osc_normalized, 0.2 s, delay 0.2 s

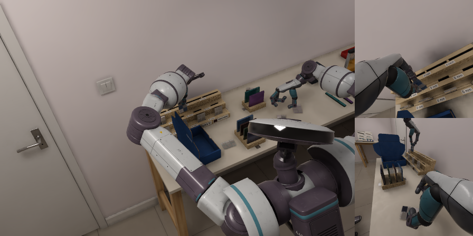R 695 -457 88, -32 34 -89, 64 76 6, 33, tips 23 21 137, 24 94 139, 8 55 92. L 915 54 200, -9 2 -100, -99 -11 9, 3, tips 22 -44 152, 30 -67 154, 6 -67 155. Base. Camera -408 534 1361, 70 -23 -67, -41 -91 -11

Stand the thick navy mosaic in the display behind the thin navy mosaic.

[-0.016, 0.003, -0.111, -0.028, 0.010, 0.069, 0.45, 0.000, 0.000, 0.000, 0.000, 0.000, 0.000, 0.000, 0.000, 0.000, 0.022, 0.003, -0.092, 0.047, -0.039, -0.050, 1.00, 0.000, 0.000, 0.000, 0.000, 0.000, 0.000, 0.000, 0.000, 0.000, 0.000, 0.000, 0.000]
